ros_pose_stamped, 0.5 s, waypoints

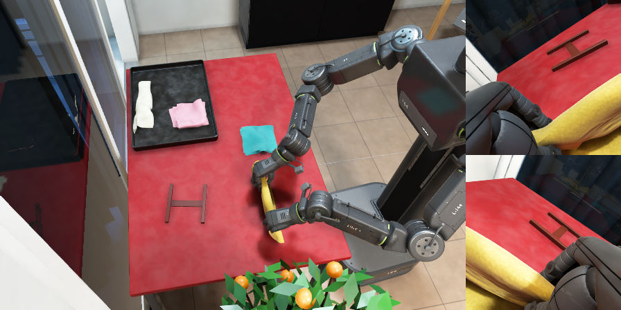R 601 -25 53, 14 19 -97, 99 -8 13, 6, tips 12 22 105, 21 41 105, 5 42 106, -8 36 48, -18 35 43. L 612 110 56, 11 -22 -97, -99 8 -13, 4, tips 12 -24 105, 20 -41 105, 5 -40 105, -8 -36 49, -18 -34 46. Base. Camera 879 601 1161, -16 -57 -81, -96 26 1
right_pose: {position: {x: 0.6008, y: -0.0248, z: 0.0533}, orientation: {x: -0.725, y: -0.679, z: -0.118, w: 0.022}}
right_gripper: {position: 0.0064}
right_thumb: {thumb_x: 0.0117, thumb_y: 0.0223, thumb_z: 0.1052}
right_index: {index_x: 0.0206, index_y: 0.0410, index_z: 0.1052}
right_middle: {middle_x: 0.0051, middle_y: 0.0416, middle_z: 0.1056}
right_ring: {ring_x: -0.0081, ring_y: 0.0358, ring_z: 0.0477}
right_little: {little_x: -0.0185, little_y: 0.0345, little_z: 0.0432}
left_pose: {position: {x: 0.6121, y: 0.1096, z: 0.0563}, orientation: {x: 0.668, y: -0.734, z: 0.120, w: 0.032}}
left_gripper: {position: 0.0044}
left_thumb: {thumb_x: 0.0118, thumb_y: -0.0238, thumb_z: 0.1047}
left_index: {index_x: 0.0202, index_y: -0.0412, index_z: 0.1051}
left_middle: {middle_x: 0.0054, middle_y: -0.0404, middle_z: 0.1053}
left_ring: {ring_x: -0.0080, ring_y: -0.0355, ring_z: 0.0495}
left_little: {little_x: -0.0183, little_y: -0.0341, little_z: 0.0456}
base: {forward: 0.0000, left: 0.0000, turn_left: 0.000}

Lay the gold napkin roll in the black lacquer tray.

right_pose: {position: {x: 0.6089, y: -0.0515, z: 0.1020}, orientation: {x: -0.656, y: -0.730, z: -0.188, w: -0.033}}
right_gripper: {position: 0.0005}
right_thumb: {thumb_x: 0.0135, thumb_y: 0.0392, thumb_z: 0.1012}
right_index: {index_x: 0.0185, index_y: 0.0346, index_z: 0.1031}
right_middle: {middle_x: 0.0045, middle_y: 0.0350, middle_z: 0.1024}
right_ring: {ring_x: -0.0091, ring_y: 0.0357, ring_z: 0.0480}
right_little: {little_x: -0.0175, little_y: 0.0344, little_z: 0.0431}
left_pose: {position: {x: 0.6001, y: 0.0826, z: 0.1036}, orientation: {x: 0.709, y: -0.679, z: 0.185, w: -0.049}}
left_gripper: {position: 0.0006}
left_thumb: {thumb_x: 0.0136, thumb_y: -0.0359, thumb_z: 0.1017}
left_index: {index_x: 0.0182, index_y: -0.0351, index_z: 0.1031}
left_middle: {middle_x: 0.0044, middle_y: -0.0363, middle_z: 0.1033}
left_ring: {ring_x: -0.0090, ring_y: -0.0355, ring_z: 0.0475}
left_little: {little_x: -0.0182, little_y: -0.0351, little_z: 0.0434}
base: {forward: 0.0001, left: -0.0002, turn_left: 0.000}
